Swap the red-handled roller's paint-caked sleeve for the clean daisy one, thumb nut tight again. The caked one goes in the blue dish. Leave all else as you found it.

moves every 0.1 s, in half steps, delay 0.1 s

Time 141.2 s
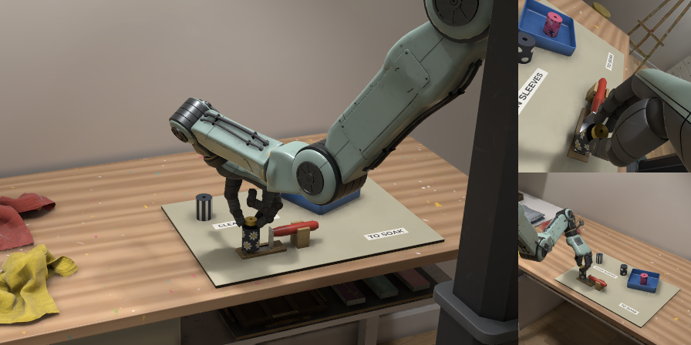C525 R502709645500600500596500529021t521535649i531575650m508574650r487552568e537651570

R500500500500432500500t500496500i500504500m500505500
R502500499501426502500t500497500i500503500m500504500
R502500499501424502500t500499500r500500501
R502502499501426502500i500501500m500501500r500498505
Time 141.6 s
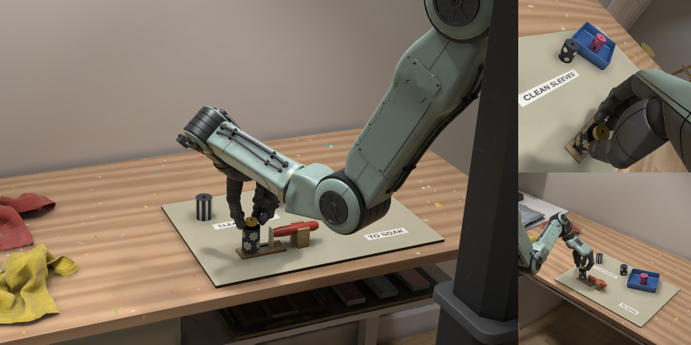C525 R502709644500600499568501574028t520531649i531579650m508579650r487552568e548659559

R500500500501426502500t499501500r500497508
R500500500501428502500r500497508
R500500500501430502500r500499506
R500502500501434502500r500500504
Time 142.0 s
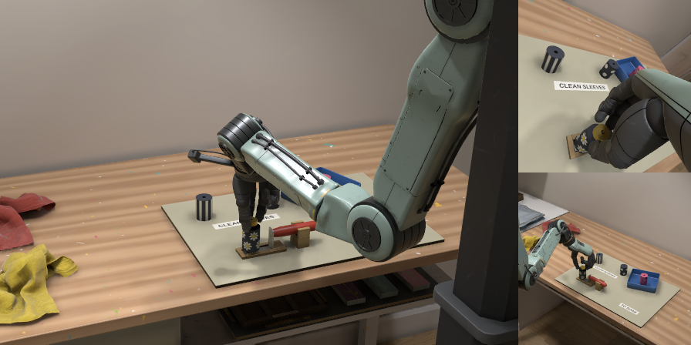C525 R502709644500600500512500599028t520532649i531579650m508579650r487548577e560664551

R501502502501438502500i499500500
R501500502501440502500
R500500500498440501500
R502502499498442501500
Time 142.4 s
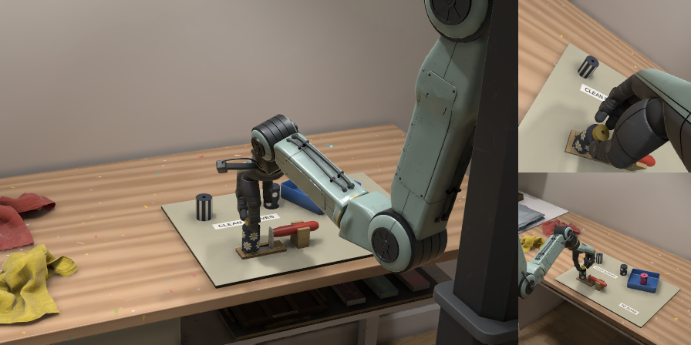C525 R502709645500600500465500594028t520532649i530580650m508579650r487549579e565665548

R502502499500442500500
R500500500500442500500
R500500503498442501500
R501500502498440501500
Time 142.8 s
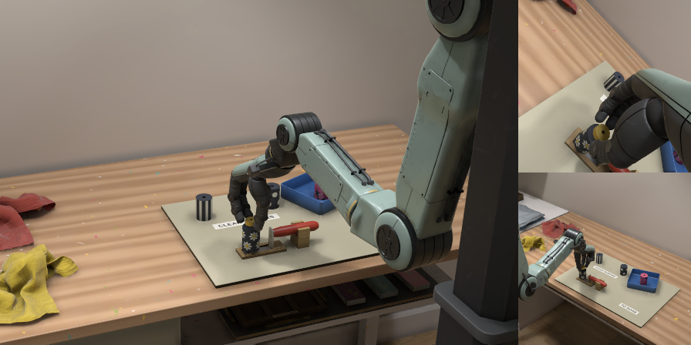C525 R502709644500600500432500574028t520532649i530580650m508579650r487549579e566665551

R501500502498438501500
R500500500500436500500
R500500500500432500500
R500500500500428500500
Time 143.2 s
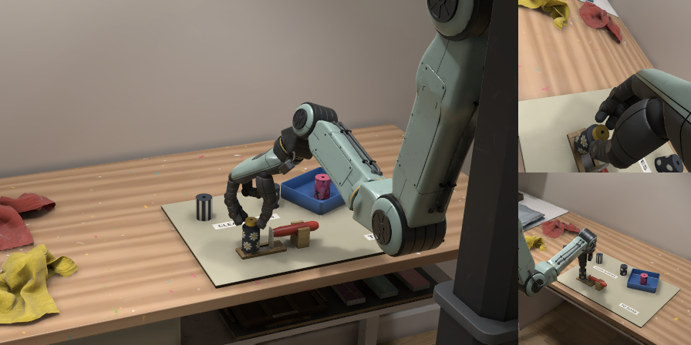C525 R502710644500600501406500534028t520532649i530580650m508579650r487549579e564662561

R501500502497426500500
R501500502497426500500
R500500500499426498500
R500500500499426498500
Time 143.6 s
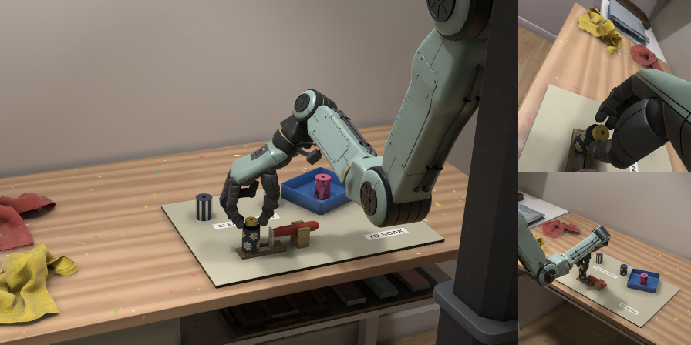C525 R502710645500600501404500471028t520532649i530580650m508579650r487549579e560655577

R500498500499424498500
R500498500499424498500
R500500500499426498500
R500500500500426500500
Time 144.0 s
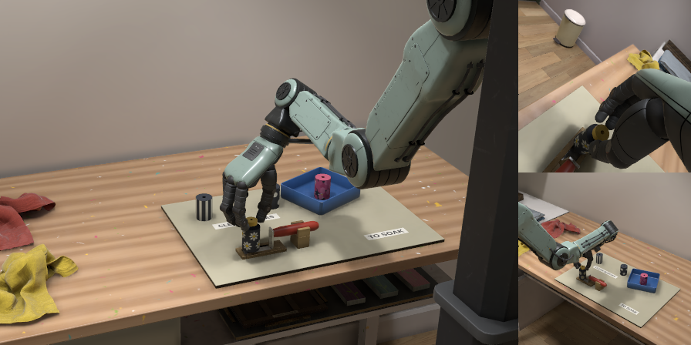C525 R502710645499600500430500429028t520532649i530580650m508579650r487549579e551644592

R500498500500426500500
R500498500500426497500
R500498500500424497500
R499498498502434499500
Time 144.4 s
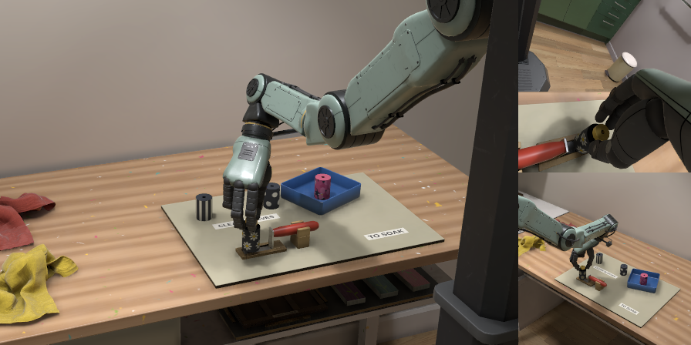C525 R502710645499600500479500402028t520532649i530580650m508579650r487549579e540630602

R499498498502454499500
R500500500500474497500
hold
R501500502500498500500
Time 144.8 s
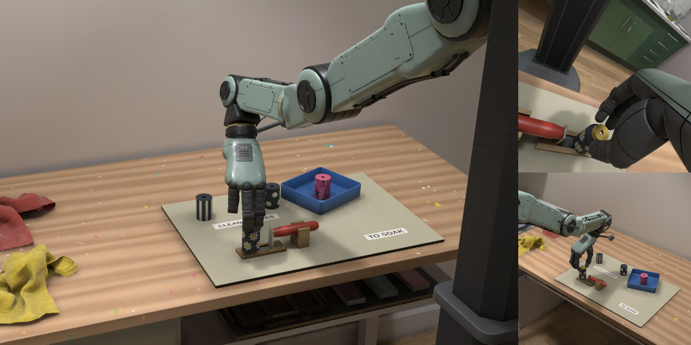C525 R502709644500600500510500401028t520532649i530580650m508579650r487549579e534624605

hold
R500500500
Rt500505500i500496500m500497500
Rt500506500i500494500m500495500
